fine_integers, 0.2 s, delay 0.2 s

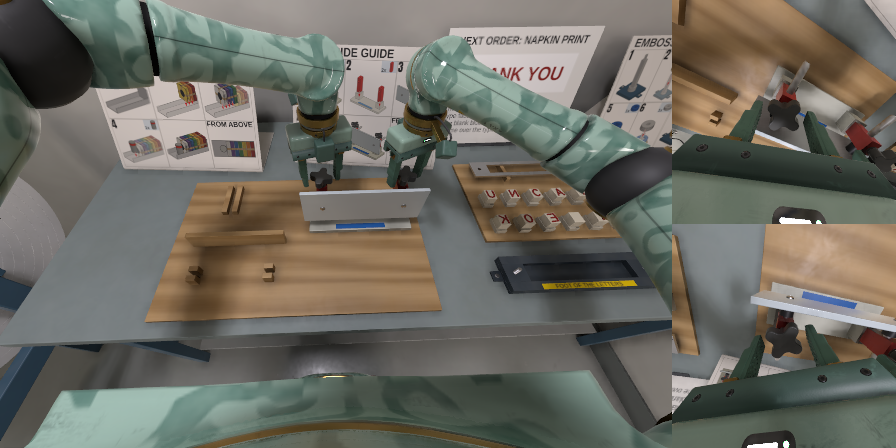R 515 -164 1003, -1 1 -100, -42 91 1, 58. L 513 17 1007, -1 1 -100, 27 -96 -1, 58. Base. Camera 131 -2 1384, 57 -2 -82, -3 -100 0
51463,-16400,100268,6816,-30614,-121,5798,51320,1651,100703,-30990,-4214,81,5835,0,0,0

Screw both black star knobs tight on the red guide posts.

51475,-16400,100448,6782,-30632,-112,3497,51362,1595,100767,-30419,-7310,38,3435,-2,-11,0
